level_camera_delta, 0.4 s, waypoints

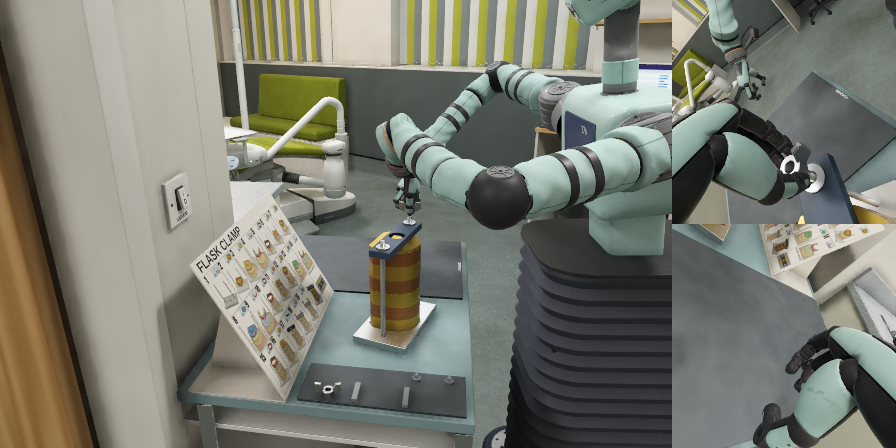R 192 516 1487, 0 100 0, -82 0 -57, 21, tips 13 16 91, 14 63 91, 6 36 63. L 148 381 1101, 1 100 0, -21 1 -98, 14, tips 14 -25 104, 18 -52 106, 3 -52 105. Base. Camera 1396, -1 35 94, 100 4 0

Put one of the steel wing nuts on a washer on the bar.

R500500500500500500501t500499499i500500500m500500499 L500510499500500500486t501489496i499508497m500503499 B500499500
